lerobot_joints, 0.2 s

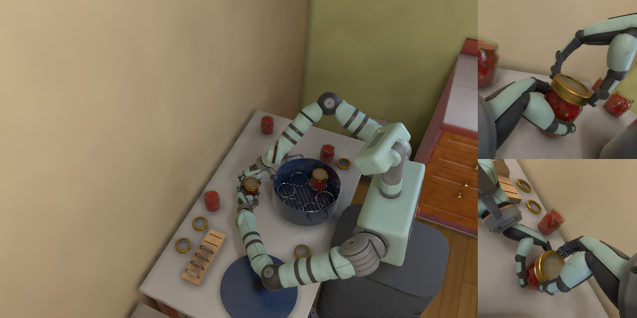R joints 120 37 -119 92 84 -37 83, 584 -20 933, 0 0 -100, 93 37 0, 58, tips 12 5 105, 18 76 106, 3 75 105. L joints 59 37 -61 77 137 -18 10, 583 -21 882, -19 -93 -32, -98 20 0, 59, tips 12 -5 104, 18 -76 105, 3 -78 105. Torso joints 217. Base. Camera 105 937 2345, 32 -57 -76, -90 -44 -4
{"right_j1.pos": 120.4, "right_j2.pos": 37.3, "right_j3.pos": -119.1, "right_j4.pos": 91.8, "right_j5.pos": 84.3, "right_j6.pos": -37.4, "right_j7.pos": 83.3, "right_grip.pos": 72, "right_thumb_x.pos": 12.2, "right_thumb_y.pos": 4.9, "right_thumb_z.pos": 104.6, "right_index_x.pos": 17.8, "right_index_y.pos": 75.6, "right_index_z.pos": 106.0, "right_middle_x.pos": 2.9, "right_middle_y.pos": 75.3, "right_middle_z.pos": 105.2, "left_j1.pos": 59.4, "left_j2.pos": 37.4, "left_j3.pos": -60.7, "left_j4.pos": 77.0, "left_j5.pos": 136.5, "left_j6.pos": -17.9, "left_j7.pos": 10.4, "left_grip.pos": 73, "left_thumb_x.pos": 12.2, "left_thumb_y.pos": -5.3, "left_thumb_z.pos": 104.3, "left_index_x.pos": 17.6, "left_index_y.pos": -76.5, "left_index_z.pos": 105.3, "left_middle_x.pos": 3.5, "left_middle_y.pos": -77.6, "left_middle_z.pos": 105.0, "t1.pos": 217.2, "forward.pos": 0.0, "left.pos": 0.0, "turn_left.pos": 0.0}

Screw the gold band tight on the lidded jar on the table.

{"right_j1.pos": 124.5, "right_j2.pos": 29.9, "right_j3.pos": -122.0, "right_j4.pos": 89.9, "right_j5.pos": 90.3, "right_j6.pos": -53.0, "right_j7.pos": 112.7, "right_grip.pos": 54, "right_thumb_x.pos": 14.8, "right_thumb_y.pos": 30.0, "right_thumb_z.pos": 101.4, "right_index_x.pos": 16.8, "right_index_y.pos": 59.6, "right_index_z.pos": 104.9, "right_middle_x.pos": 3.3, "right_middle_y.pos": 66.0, "right_middle_z.pos": 104.3, "left_j1.pos": 59.4, "left_j2.pos": 37.5, "left_j3.pos": -60.8, "left_j4.pos": 77.2, "left_j5.pos": 136.4, "left_j6.pos": -17.6, "left_j7.pos": 10.4, "left_grip.pos": 55, "left_thumb_x.pos": 12.8, "left_thumb_y.pos": -31.0, "left_thumb_z.pos": 100.8, "left_index_x.pos": 17.0, "left_index_y.pos": -58.0, "left_index_z.pos": 104.5, "left_middle_x.pos": 3.5, "left_middle_y.pos": -68.8, "left_middle_z.pos": 104.3, "t1.pos": 217.1, "forward.pos": 0.0, "left.pos": 0.1, "turn_left.pos": 0.0}
